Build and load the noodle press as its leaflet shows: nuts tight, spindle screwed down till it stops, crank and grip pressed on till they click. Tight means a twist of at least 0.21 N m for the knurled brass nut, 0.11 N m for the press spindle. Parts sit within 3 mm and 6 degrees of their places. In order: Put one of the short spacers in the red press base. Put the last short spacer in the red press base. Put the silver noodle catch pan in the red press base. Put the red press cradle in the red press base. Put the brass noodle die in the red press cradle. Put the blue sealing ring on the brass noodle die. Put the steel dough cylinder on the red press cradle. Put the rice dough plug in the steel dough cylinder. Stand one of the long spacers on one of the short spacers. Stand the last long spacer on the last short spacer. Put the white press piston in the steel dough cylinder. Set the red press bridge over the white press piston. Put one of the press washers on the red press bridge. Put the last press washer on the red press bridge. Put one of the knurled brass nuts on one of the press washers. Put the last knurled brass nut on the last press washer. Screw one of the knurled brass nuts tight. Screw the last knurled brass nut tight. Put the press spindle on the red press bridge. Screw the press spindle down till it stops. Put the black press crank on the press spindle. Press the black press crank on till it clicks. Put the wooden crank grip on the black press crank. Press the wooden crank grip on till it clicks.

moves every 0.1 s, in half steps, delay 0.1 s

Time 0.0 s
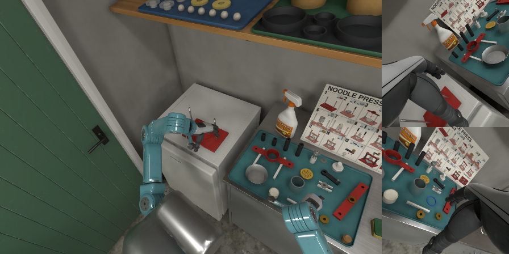C548 R565696315500600500582500557096t515488623i521606624m504606625e564693247 L489685391500600500418500443096t515512623i521394624m504394625e426686410

hold
R500496500 L500496500
R498488499e496490499 L498488499e497490497
R496476499e492480497 L497478497e496478494
R497466497501500498500e489470496 L495466496501500498500e494470494
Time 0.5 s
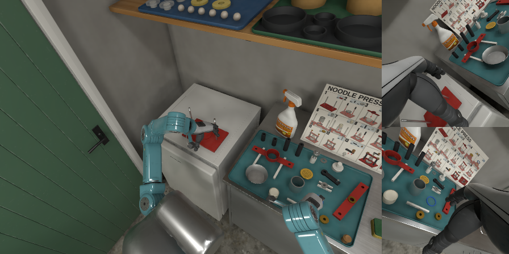C548 R565693315500600500582500557096t515488623i521606624m504606625e564690247 L489683391500600500418500443096t515512623i521394624m504394625e426684409

R497458497e488464498 L497458497e494462492
R498452499e485460501 L498452499e498456489
R500446500e485458506 L500448500e502456488
R500452500e486462504 L500452500e503460491
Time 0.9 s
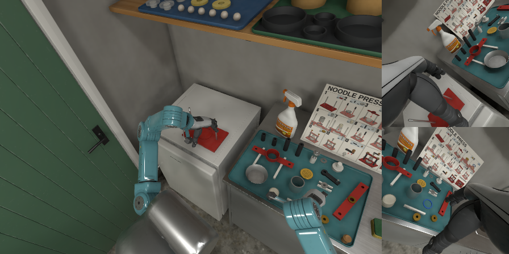C548 R565683314501600500582499557096t515488623i521606624m504606625e560682247 L488673391501600500418501443096t515512623i521394624m504394625e425675407

R500454500e487462502 L500454500e501458490
R500456500e485460499 L500456500e497458490
R498456499e485460499 L500456500e497458490
R500456500e485460499 L500456500e497460490
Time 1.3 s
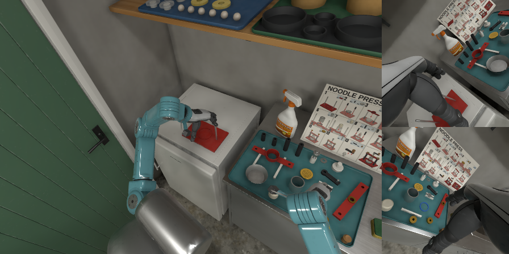C548 R564673314501600500582499557096t515488623i521606624m504606625e557674247 L488663391501600500418501443096t515512623i521394624m504394625e425666405

R500458500e487462500 L500458500e499462491
R500462500e488464498 L500462500e498464493
R500456500e487460500 L500456500e499458491
R500452500e487458502 L500452500e497456490
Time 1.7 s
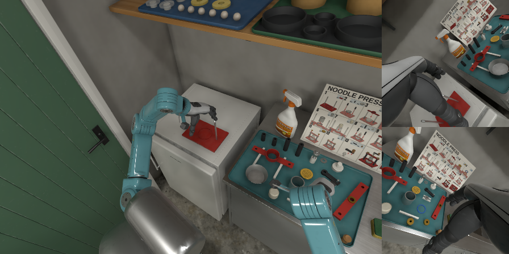C548 R565664314501600500582499557096t515488623i521606624m504606625e555665247 L488654391501600500418501443096t515512623i521394624m504394625e425658403

R500454500e487458502 L500452500e497456490
R502456501e487458500 L502456501e499458491
R501456503e487458500 L502458501e499460491
R501462503e489464501 L502462501e498464493
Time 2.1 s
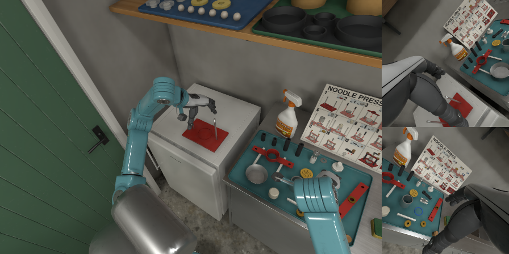C548 R565654314501600500582499557096t515488623i521606624m504606625e552656248 L488644391501600500418501443096t515512623i521394624m504394625e425649401

R500462500e489464501 L501460503e498462493
R502454501e489460502 L502454501e501458492
R502454501e488458504 L500454500e501456492
R502456501e489460502 L500456500e499458491
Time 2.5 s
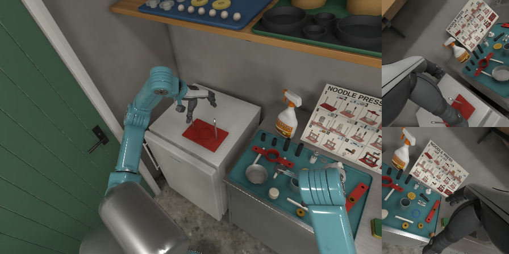C548 R565645314501600500582499557096t515488623i521606624m504606625e549648248 L488635391501600500418501443096t515512623i521394624m504394625e425640399

R502462501e490466505 L501462503e501462492
R501468503e492472506 L504468501e502468494
R502472501e492474504 L502472501e497468497
R500480500499500502500e495482502 L502478501500500500500e494474498
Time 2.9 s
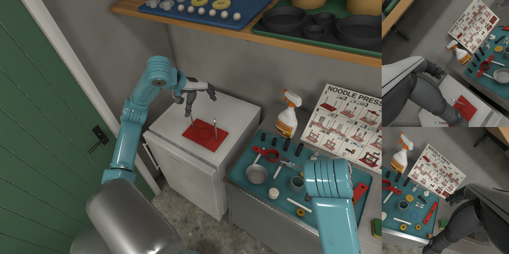C548 R565638315501600500582499557096t515488623i521606624m504606625e547641249 L489628391500600500418501443096t515512623i521394624m504394625e424633398

R500490500e497496508
Re499500504
L501500503
hold
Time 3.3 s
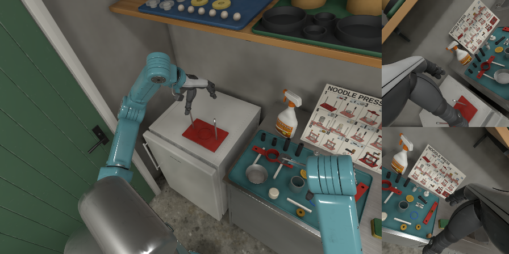C548 R565637315500600500582500557096t515488623i521606624m504606625e547641250 L489627391500600500418500443096t515512623i521394624m504394625e424632398

hold
hold
L500500500 B500500501
B502500506
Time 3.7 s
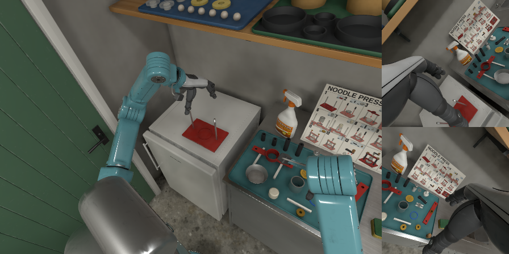C548 R565637315500600500582500557096t515488623i521606624m504606625e547641250 L489627391500600500418500443096t515512623i521394624m504394625e424631398

R500500500 B504499514
B507498524
B509498534
B512497543
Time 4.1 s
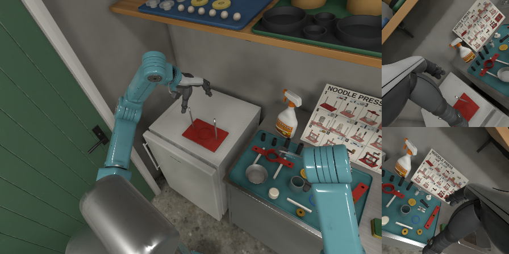C548 R565637325500600500578500563096t515488623i521606624m504606625e551641259 L483627396500600500422501437096t515512623i521394624m504394625e418632398

B514497551
B517497558
L500500500499500502500 B518496564
L499500502 B520496569
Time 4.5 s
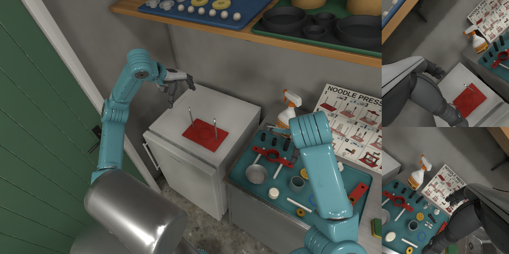C548 R560637350500600500566500575096t515488623i521606624m504606625e558641283 L467627406500600500434500425096t515512623i521394624m504394625e403631397

B521496574
B522496578
B522496580
B522496580
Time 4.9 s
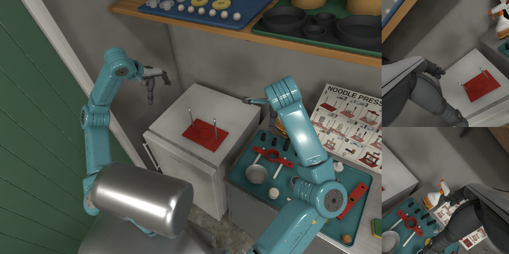C548 R547637383500600500547500588096t515488623i521606624m504606625e560641317 L444627416500600500454500411096t515512623i521394624m504394625e383631392

B522496579
B522496577
B521496575
B520496571
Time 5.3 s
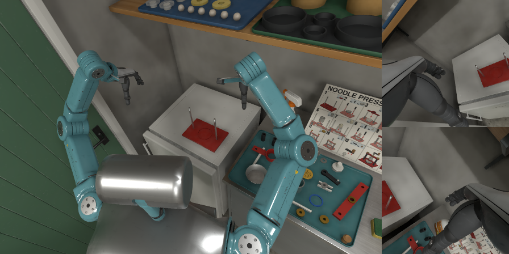C548 R526637412500600500524500597096t515488623i521606624m504606625e554641351 L418627419500600500476500403096t515512623i521394624m504394625e365631382

B519496566
B517496560
B515497553
B512497545
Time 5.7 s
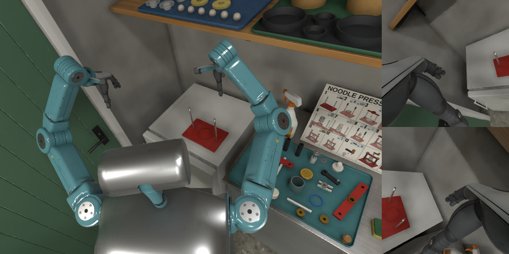C548 R505637431500600500506500600096t515488623i521606624m504606625e545641376 L398627418500600500494500400096t515512623i521394624m504394625e352631371

B510498536
B507498527
B505499517
B502499508
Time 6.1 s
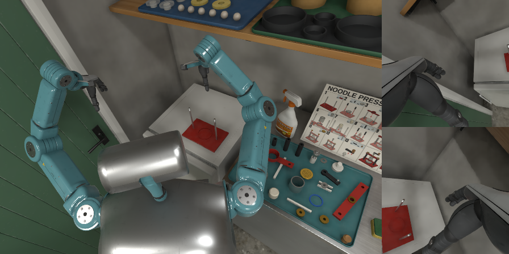C548 R494637438500600500497500600096t515488623i521606624m504606625e539641387 L388627416500600500503500400096t515512623i521394624m504394625e347631365

hold
hold
hold
hold
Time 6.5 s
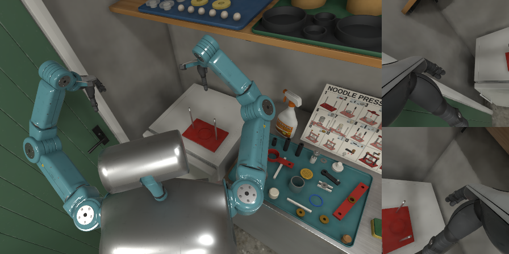C548 R494637438500600500497500600096t515488623i521606624m504606625e538641387 L388627415500600500503500400096t515512623i521394624m504394625e347631365

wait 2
Ri501500500m501500500
Ri502500500
Ri502500500m502500500
hold
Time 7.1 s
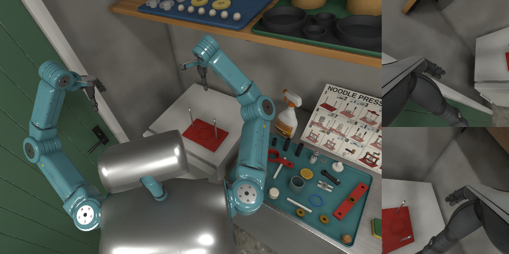C548 R494637438500600500497500600096t515488623i523605624m505606625e538641387 L388627416500600500503500400096t515512623i521394624m504394625e347631365

hold
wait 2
Rt500501500i501495501m500498500 L501504503500502500500
Rt500507501i501490501m500493500 L502508505500506500500e494500494
Rt500512501i500486501m500488500 L504516508500510500500e487500487
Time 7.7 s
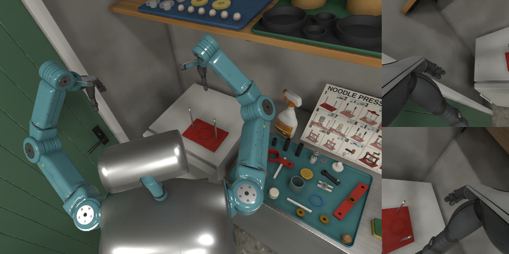C548 R494637438500600500497500600096t515490624i524600625m506604625e538641387 L389628416500600500501500400096t515512623i521394624m504394625e347631364

Rt500515501i500488500m500488500 L507524511500516500500e484504486
Rt500513500i500489500m500488500 L510534514500522500500e482514490
Rt500512500i500489500m500488500 L513542519501528498500e483522494
Rt500513500i500489500m500488500 L515550524501532498500
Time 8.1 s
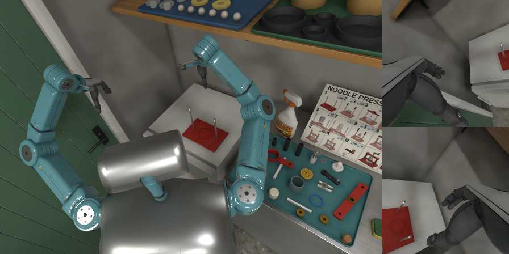C548 R494637438500600500497500600064t515507624i524584626m506588625e538641387 L391634419500600500486500401096t515512623i521394624m504394625e344634362

Rt500513500i500489500m500488500 L516554527500534500500
Ri500495500m500489500 L518556527500536500500
Rt500502500i500496500m500495500 L516556527501536498500
Rt500502500m500497500 L516556527501536498500
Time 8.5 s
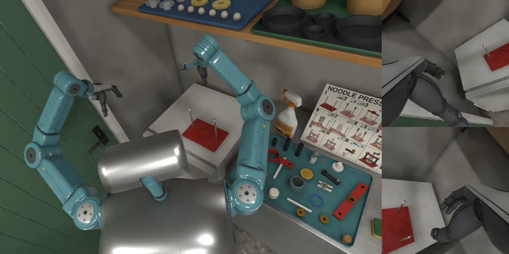C548 R494637438500600500497500600041t515519624i524575626m506575625e538641387 L394646425500600500462500408096t515512623i521394624m504394625e342642364

Rt500505499i500495499m500497499 L517558525500536500500
Rt500501500i500499500m500499500 L516558527500536500500
Rt500504499i500498499m500497499 L516556527500536500500
Rt500499500i500502500m500501500 L516556527500536500500
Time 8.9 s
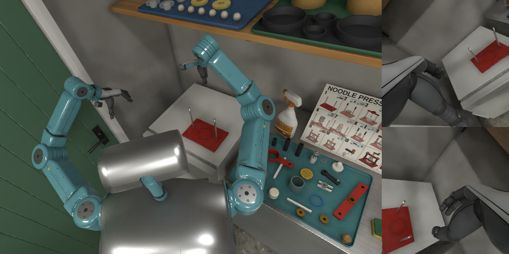C548 R494637438500600500497500600036t515521624i524572625m506573625e538641387 L398658430500600500439500421096t515512623i521394624m504394625e343649367

L517556525501536498500
L517552525501532498500
L514546522500530500500
L513538519500524500500
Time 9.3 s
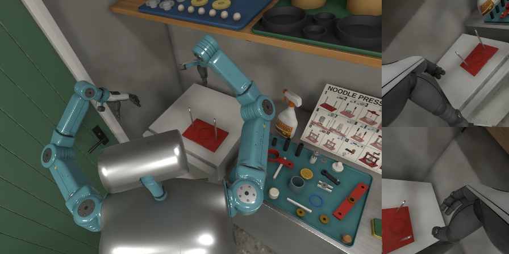C548 R494637438500600500497500600037t515521624i524573625m506574625e538641387 L401669435500600500421500438096t515512623i521394624m504394625e346655371

L510530514500520500500
L508520509500514500500
L502512505502508501500
L501506503
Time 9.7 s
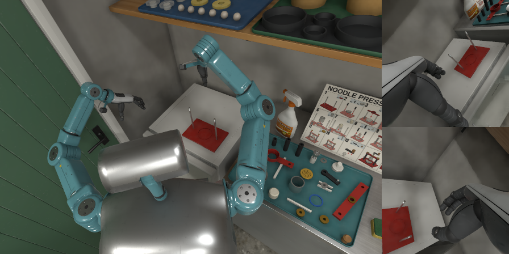C548 R494637438500600500497500600037t515521624i524573625m506574625e538641387 L403673438500600500415500447096t515512623i521394624m504394625e348657373

L500502500500500500500
L500500500
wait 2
R500492500
R504486499e507482492
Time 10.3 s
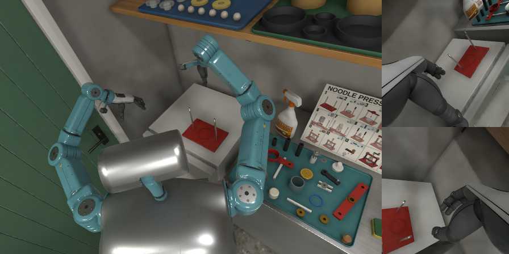C548 R494637438500600500497500600037t515521624i524573625m506574625e538640387 L403674438500600500415500447096t515512623i521394624m504394625e349657373

R521494494501504504500e527490488
R541510491501508509500e550504483
R559534488500510513500e580520470
R570558486499512515500e600524454
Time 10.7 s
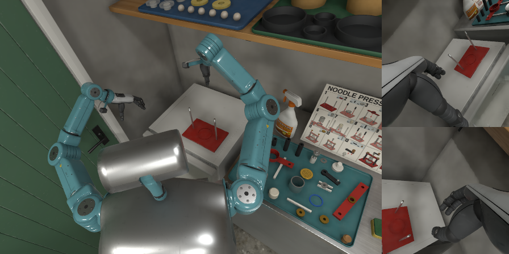C548 R500637437496600501500499600037t515521624i524573625m506574625e548641383 L402673438500600500415500447096t515512623i521394624m504394625e349657373

R577570484501514517500e608536444
R582576483500514519500e599556439
R584578482500514519500e587566437
R584578482502514520500e583558423
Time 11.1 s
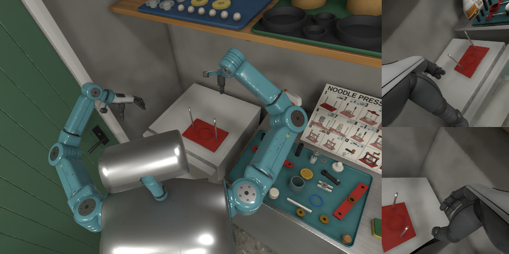C548 R515652433484599502510500599037t515521624i524573625m506574625e569651371 L403673438500600500415500447096t515512623i521394624m504394625e349658373

R584580482502514518500e576552414
R585580480502514518500e568552407
R585578480502516518500e559538400
R586578483502516518500
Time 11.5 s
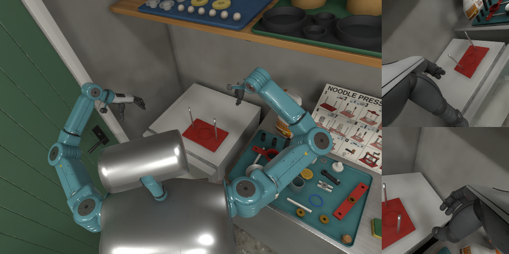C548 R533669430471596506521500598037t515521624i524573625m506574625e584661351 L403674438500600500415500447096t515512623i521394624m504394625e349658373

R584578482504514518500
R585580480505514516500
R585578480505516516500
R582578482507516517500
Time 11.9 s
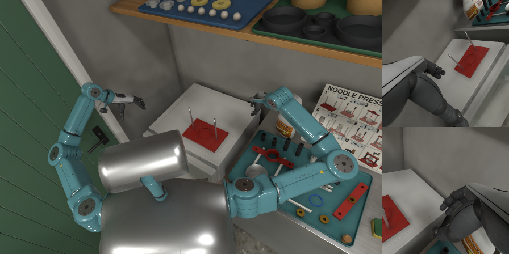C548 R550685426461591513531500595037t515521624i524573625m506574625e591659329 L403673438500600500415500447096t515512623i521394624m504394625e349658373

R578574482507514517500
R571568484506512515500
R557560488505510510500
R541552493504508506500
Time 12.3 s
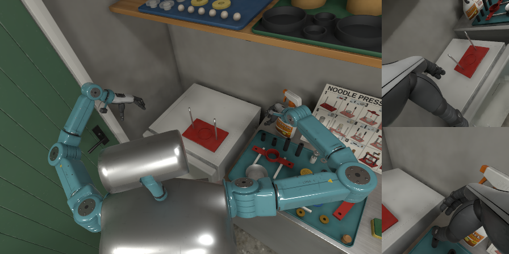C548 R565700423452585520540500592037t515521624i524573625m506574625e592654318 L403674438500600500415500447096t515512623i521394624m504394625e349658373

R521538494503504503500
R507524498501502503500
hold
R500504500
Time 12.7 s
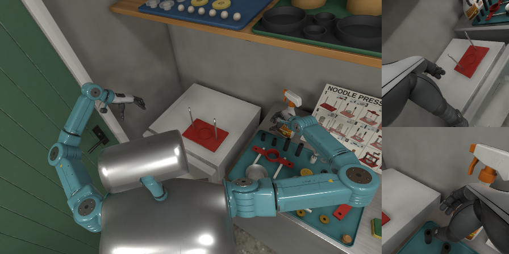C548 R569707422451584523543500590037t515521624i524573625m506574625e592653318 L403674438500600500415500447096t515512623i521394624m504394625e349658373

hold
hold
R497504501
R495510502
R492520504
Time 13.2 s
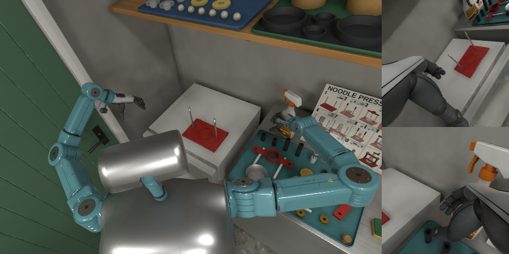C548 R569708422451584523543500590037t515521624i524573625m506574625e592654318 L403674438500600500415500447096t515512623i521394624m504394625e349657373

R490528505
R485538507
R480546508
R478550509
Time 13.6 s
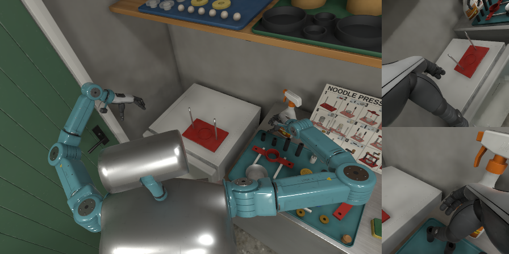C548 R566714423451584523542500591037t515521624i524573625m506574625e592656321 L403674438500600500415500447096t515512623i521394624m504394625e349657373

R480550508
R485546506
R490540503
R495534502
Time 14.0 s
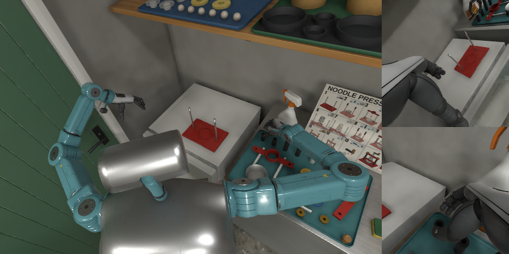C548 R563724425451584523543500590037t515521624i524573625m506574625e591660325 L403674438500600500415500447096t515512623i521394624m504394625e349657373

R499530502
R502522501
R500516500
hold
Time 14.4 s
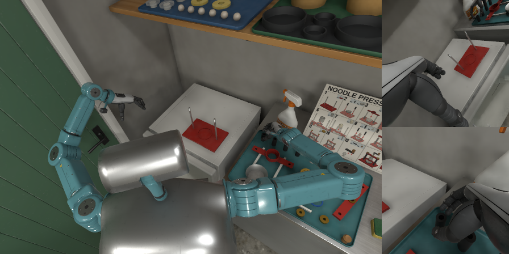C548 R562730425451584523543500590037t515521624i524573625m506574625e591662326 L403674438500600500415500447096t515512623i521394624m504394625e349657373

hold
hold
Rt500504500i500496500m500496500
hold
Ri500496500m500496500
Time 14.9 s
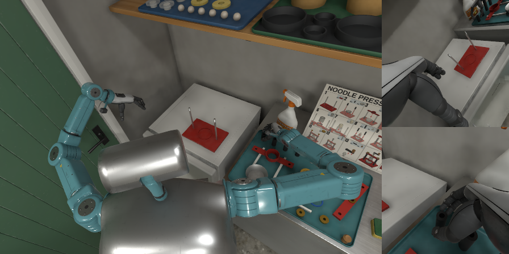C548 R562730425451584523543500590034t515523624i524572625m506572625e591663327 L403674438500600500415500447096t515512623i521394624m504394625e349657373

Rt500503500i500496500m500496500
Rt500503500i500496500m500496500
Ri500496500m500496500
Rt500503500i500496500m500496500
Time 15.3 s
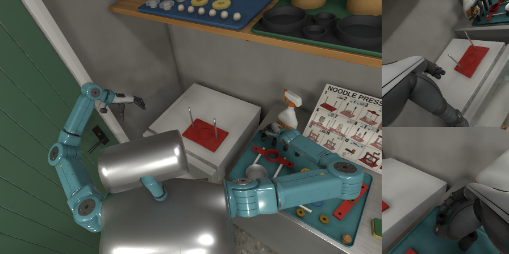C548 R562730425451584523543500590025t515526624i524567625m506567625e591663327 L403674438500600500415500447096t515512623i521394624m504394625e349657373

Rt500503500i500496500m500496500
Rt500503500i500496500m500496500
Rt500503500i500496500m500496500
Rt500501500i500496500m500496500
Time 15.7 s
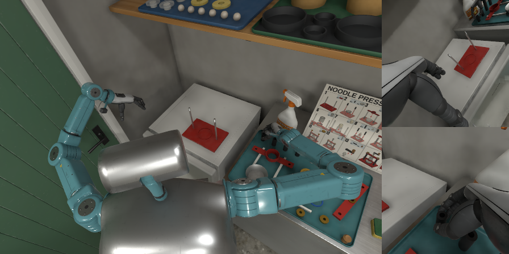C548 R562730425451584523543500590018t516529624i524562625m506562625e591663327 L403674438500600500415500447096t515512623i521394624m504394625e349657373

Rt500499500m500501500
Rt500505499i499499499m500499499
Rt501511498i499498499m500497499
Rt501513497i499497499m500495498
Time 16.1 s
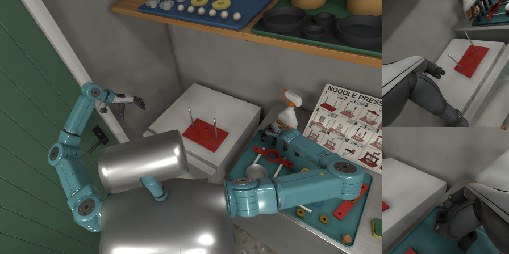C548 R562730425451584523543500590017t515529624i524560625m506561625e591663327 L403674438500600500415500447096t515512623i521394624m504394625e349657373

Rt500508498m500496499
R500496500t500508498i499494498m500495498
R500490500
R500478500
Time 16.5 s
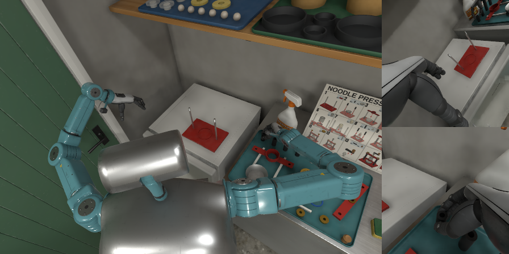C548 R562730425451584523543500590015t516531624i524561625m506561625e591662326 L403674438500600500415500447096t515512623i521394624m504394625e349658373

R500464500t501509497
R490450505t501510497
R470442513
R445446526m500495498
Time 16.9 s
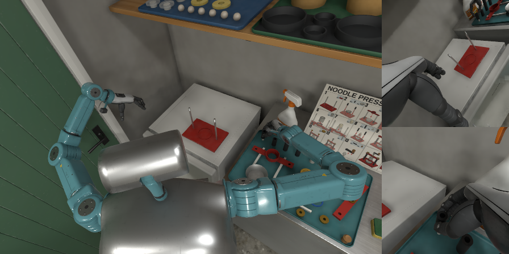C548 R560720426451584523543500590015t516531624i523560625m506561625e591660325 L403674438500600500415500447096t515512623i521394624m504394625e349657373

R419458538
R404466546t501511497
R399470548t501512497i499494499m500494498e478540577
R397470547e472536581
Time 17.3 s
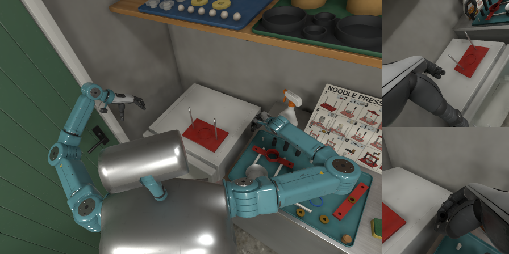C548 R544713434451584523543500590015t516531624i523560625m506561625e589667337 L403674438500600500415500447096t515512623i521394624m504394625e349657373

R399470548i499494498e464534587
R399472548e458530587
R399472548
R397470547
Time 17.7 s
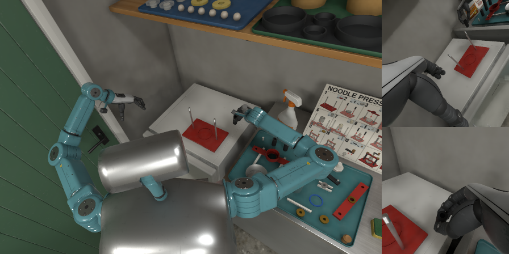C548 R523707444451584523543500590014t516531624i523560625m507561625e580673355 L403674438500600500415500447096t515512623i521394624m504394625e349657373

R397472547
R397470547
R397472547
R399472548
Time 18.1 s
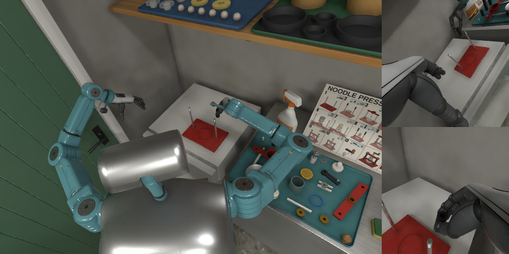C548 R501701454451584523543500590014t516531624i523560625m507560625e565676373 L403674438500600500415500447096t515512623i521394624m504394625e349657373

R399472548e411486569
R402472545e409478562
R407472542
R420480536
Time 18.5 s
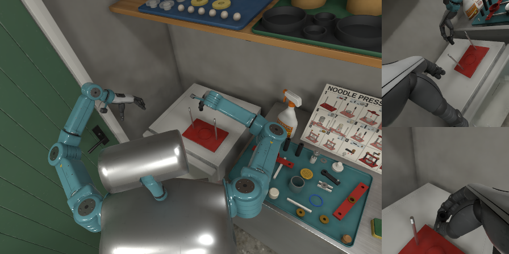C548 R480695464451584523543500591014t516531624i523560625m507560625e546673385 L403674438500600500415500447096t515512623i521394624m504394625e349657373

R435490529
R455502521
R477512511
R492514504
